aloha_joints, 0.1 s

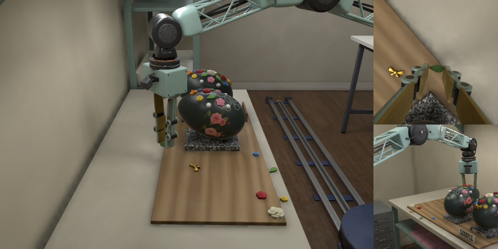R joints -17 68 40 -1 71 -25, 1072 311 949, 3 -1 -100, 67 -74 3, 33. Torso joints 149. Base. Camera 965 1257 1446, 4 -90 -43, -100 -4 -1
[-0.295, 1.180, 0.692, -0.018, 1.247, -0.431, 0.19, 0.149, 0.000, 0.000, 0.000]

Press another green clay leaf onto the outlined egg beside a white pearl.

[-0.320, 1.083, 0.839, -0.087, 1.163, -0.406, 0.16, 0.149, 0.000, 0.000, 0.000]
